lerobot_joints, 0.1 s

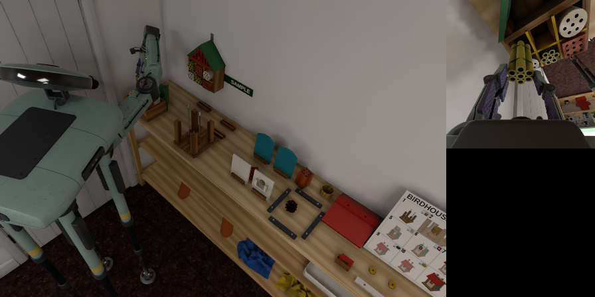R joints 25 105 -83 46 118 -107 89, 842 65 198, -18 30 -94, -86 -51 0, 46. Torso joints 611. Base. Camera -506 -652 1187, 67 11 -73, 22 -97 6
{"j1.pos": 24.7, "j2.pos": 105.3, "j3.pos": -83.3, "j4.pos": 46.0, "j5.pos": 118.2, "j6.pos": -107.1, "j7.pos": 88.7, "grip.pos": 38, "t1.pos": 611.1, "forward.pos": 0.0, "left.pos": 0.0, "turn_left.pos": 0.0}

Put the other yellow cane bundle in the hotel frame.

{"j1.pos": 25.3, "j2.pos": 104.3, "j3.pos": -83.2, "j4.pos": 47.4, "j5.pos": 117.6, "j6.pos": -106.0, "j7.pos": 89.0, "grip.pos": 30, "t1.pos": 611.1, "forward.pos": 0.0, "left.pos": 0.0, "turn_left.pos": 0.0}
